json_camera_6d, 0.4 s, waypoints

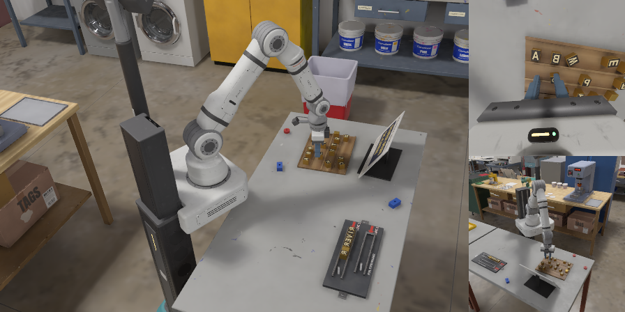R 338 -18 1920, 10 78 61, 12 -62 77, 27. Base. Camera 1244, -9 -79 -61
{"arm": {"position": [0.338, -0.018, 1.920], "rotation": [-0.988, 0.000, 0.157, 0.123, -0.621, 0.774], "gripper": 0.027}, "base": [0.000, 0.000, 0.000]}

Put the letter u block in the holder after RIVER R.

{"arm": {"position": [0.349, -0.027, 1.932], "rotation": [-0.985, -0.015, 0.174, 0.146, -0.619, 0.772], "gripper": 0.027}, "base": [0.000, 0.000, 0.000]}
